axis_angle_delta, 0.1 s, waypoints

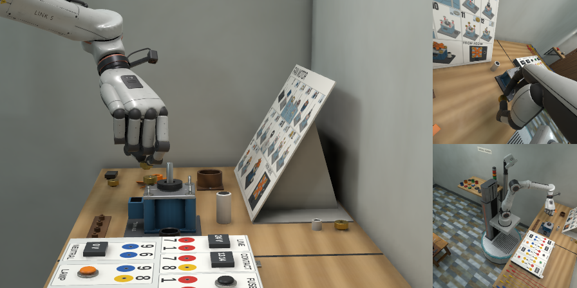R 483 280 91, -1 1 -100, 61 -79 -1, 7, tips 25 46 155, 26 83 157, 9 64 89, -14 61 80, -31 59 72. Base. Camera 672 -1046 390, -4 98 -19, 100 4 0

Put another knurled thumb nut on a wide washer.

position: 3.6 -3.9 1.7; rotation: -0.21 -0.28 -0.94 2.1; gripper: 0.0; thumb: 0.1 1.0 -0.4; index: 0.2 -1.0 -0.5; middle: 0.0 -0.1 0.0; ring: -0.1 0.1 -0.1; little: 0.1 -0.1 0.1
base: 0.0 0.0 0.0
